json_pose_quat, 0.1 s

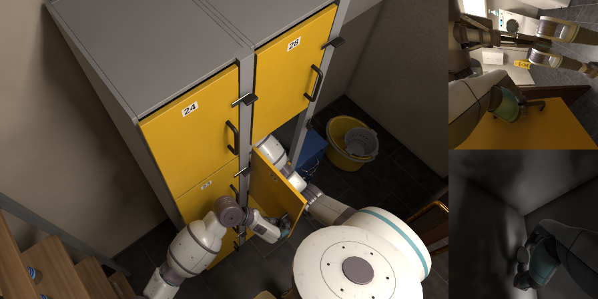R 764 -334 15, -18 -34 -92, 83 -56 4, 25, tips 24 27 133, 25 89 135, 9 55 81. L 285 -86 169, 3 -74 -67, 100 5 -1, 0, tips 20 -52 152, 30 -64 155, 6 -59 151. Camera 87 263 1442, 39 -26 -88, -60 -80 -4
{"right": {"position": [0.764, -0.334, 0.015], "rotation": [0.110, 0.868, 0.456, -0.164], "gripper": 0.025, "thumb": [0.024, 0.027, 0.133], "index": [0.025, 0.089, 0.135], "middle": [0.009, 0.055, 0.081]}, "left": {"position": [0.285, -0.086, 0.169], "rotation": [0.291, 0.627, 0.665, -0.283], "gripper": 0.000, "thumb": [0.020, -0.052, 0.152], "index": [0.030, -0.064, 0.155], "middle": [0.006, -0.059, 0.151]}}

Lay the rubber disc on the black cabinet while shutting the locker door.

{"right": {"position": [0.764, -0.334, 0.025], "gripper": 0.010, "thumb": [0.025, 0.029, 0.132], "index": [0.025, 0.085, 0.134]}, "left": {"position": [0.286, -0.086, 0.170], "rotation": [0.290, 0.630, 0.663, -0.280], "thumb": [0.025, -0.081, 0.138], "index": [0.028, -0.033, 0.139], "middle": [0.005, -0.068, 0.157]}}
